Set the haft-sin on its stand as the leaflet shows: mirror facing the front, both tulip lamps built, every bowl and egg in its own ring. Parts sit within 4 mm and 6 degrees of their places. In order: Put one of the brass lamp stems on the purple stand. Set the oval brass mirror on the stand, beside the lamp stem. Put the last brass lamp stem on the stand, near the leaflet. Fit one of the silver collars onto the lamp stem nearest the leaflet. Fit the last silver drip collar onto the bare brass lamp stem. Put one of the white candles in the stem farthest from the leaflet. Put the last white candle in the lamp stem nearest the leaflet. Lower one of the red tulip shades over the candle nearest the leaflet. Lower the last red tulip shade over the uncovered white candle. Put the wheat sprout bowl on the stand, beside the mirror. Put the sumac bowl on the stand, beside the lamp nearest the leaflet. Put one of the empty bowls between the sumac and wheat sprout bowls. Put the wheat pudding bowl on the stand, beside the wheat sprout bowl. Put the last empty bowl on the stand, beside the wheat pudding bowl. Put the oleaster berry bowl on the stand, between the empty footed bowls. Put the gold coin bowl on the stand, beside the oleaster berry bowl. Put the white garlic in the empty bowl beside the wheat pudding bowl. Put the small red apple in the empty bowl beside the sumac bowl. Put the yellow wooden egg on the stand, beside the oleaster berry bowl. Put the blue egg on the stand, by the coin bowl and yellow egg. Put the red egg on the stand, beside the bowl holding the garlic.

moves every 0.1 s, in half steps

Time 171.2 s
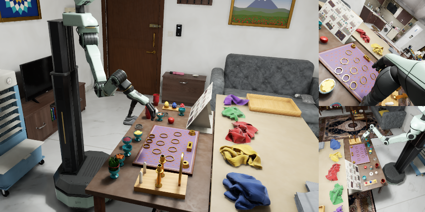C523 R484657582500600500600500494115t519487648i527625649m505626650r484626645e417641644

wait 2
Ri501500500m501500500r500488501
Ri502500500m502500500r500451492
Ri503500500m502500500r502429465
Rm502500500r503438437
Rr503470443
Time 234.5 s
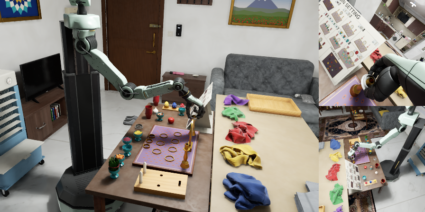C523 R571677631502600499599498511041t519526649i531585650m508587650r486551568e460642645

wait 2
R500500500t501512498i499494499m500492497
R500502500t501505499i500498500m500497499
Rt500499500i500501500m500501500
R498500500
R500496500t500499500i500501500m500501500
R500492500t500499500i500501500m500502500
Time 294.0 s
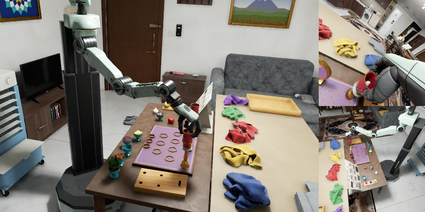C523 R549659539501600499592498460049t519520649i531588650m508587650r487552568e456619603

R500502500t501509499i500495499m500496499
Rt500501500i500499500m500499500
Rt500499500i500501500m500501500
hold
Rt500499500i500501500m500501500
R500500500i500501500m500501500
R500496500t500496500i500505500m500505500
R500490500t500493500i500509500m500509500r500498505
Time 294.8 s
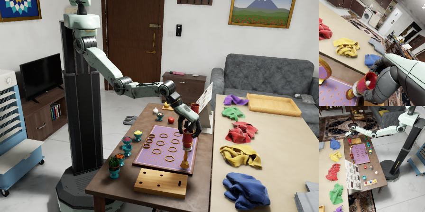C523 R549659539501600499592499460054t519517649i531590650m508590650r487552568e456619603

R500474500t500491500i500511500m500512500r500497508
R498458500t500491500i500511500m500511500r500498509
R484454497t501495500r500499507
R467460491t501499500
R437476484502500500500
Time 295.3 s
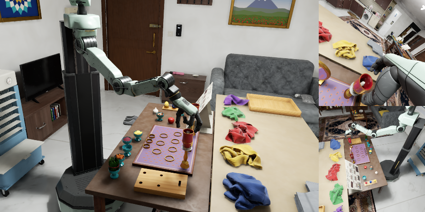C523 R546649538501600499592498460077t519507649i531604650m508604650r487549578e455619602

R410490476504500498500r500500501
R396504472506500499500r500500501
R392512472508500501500
R394518472506500501500
R396522473506500499500
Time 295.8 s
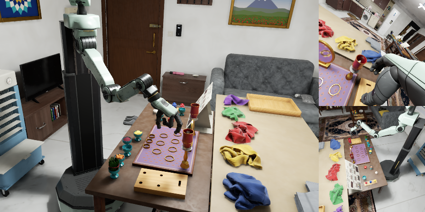C523 R518650531503600502591498459077t520508649i531604650m508604650r487549580e439632598

R396528473
R396532472506498501500
R400538473508498501500
R400544473506500501500
R402548475504500500500
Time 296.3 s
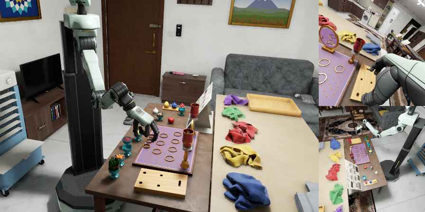C523 R490659524504600507592499460077t520508649i531604650m508604650r487549580e423641596

R406548475504500500500
R408550476506500499500
R410554476
R412560476504500500500
R420558479504500500500
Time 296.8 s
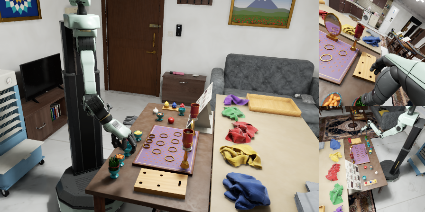C523 R465674517506599511592499460077t520508649i531604650m508604650r487549580e408646596

R443552487
R467540493
R486522497
hold
hold
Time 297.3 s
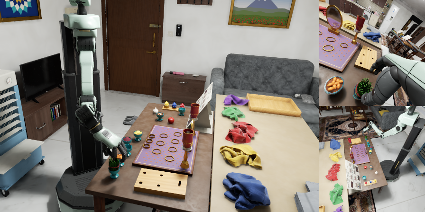C523 R456683515506599512592499460077t520508649i531604650m508604650r487549580e404648597

R500500500
R500502500
R496514504502500500500
R493528509
R493544509
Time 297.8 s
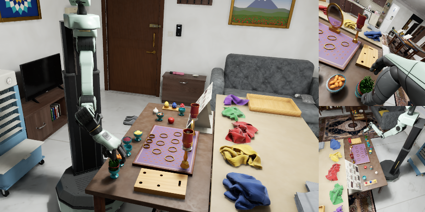C523 R455687516505599513592500460077t520508649i531604650m508604650r487549580e403649598

R495554506
R498558502
R500558500
R500548500
R500534500
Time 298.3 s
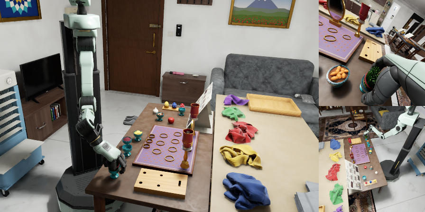C523 R454702517505599513592500460077t520508649i531604650m508604650r487549580e402651600

R500518500
R500506500
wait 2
Rt500501500m500498500
Rt500505500i500496500m500495500
hold
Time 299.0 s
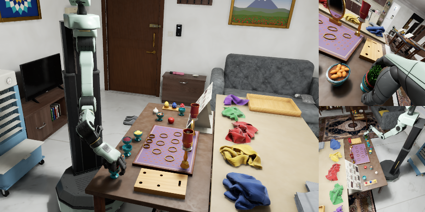C523 R454704517506599513592500460074t520509649i531604650m508602650r487549580e402652601

Rm500495500
Rt500504500i500496500m500495500
Rt500504500i500496500m500495500
Ri500496500m500494500
Rt499504500i500495500m500494500
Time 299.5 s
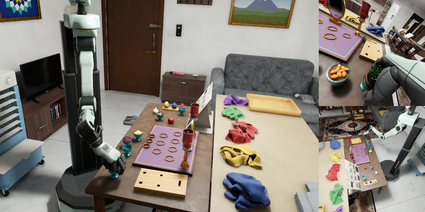C523 R454704517505599513592500460061t520516649i531597650m508594650r487549580e402652601

Rt499504500i500495500m500494500
Ri500495500m500499500
Rt500499500i500494500
Ri500494500
Rt500503500i500498500m500497499
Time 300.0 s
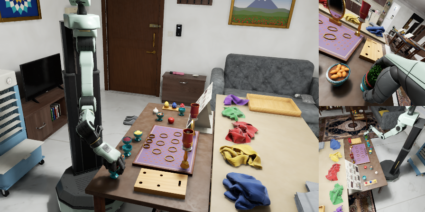C523 R454704517506599513592500460056t519516649i531590650m508592650r487549580e402652601

Rt501511499i499497499m500495498r500500498
Rt501517498i499495499m500492498r500500496
Rt501518497i499493498
Ri499492498m500491498r500500496
Ri499492499r500500497
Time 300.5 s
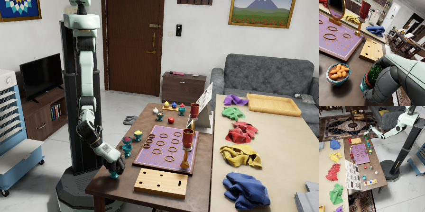C523 R454704517505599513592500460052t520519649i531590650m508590650r487549575e402652601

Rt501516498r500500497
Rr500501497
hold
R500496500r500501497
R502480500
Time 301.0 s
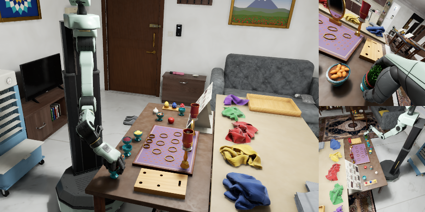C523 R454704517506599513592500460052t520519649i531590650m508590650r487550571e402652601

R506460503r500501497
R519444514
R535440529
R556456545r500501499
R573478557
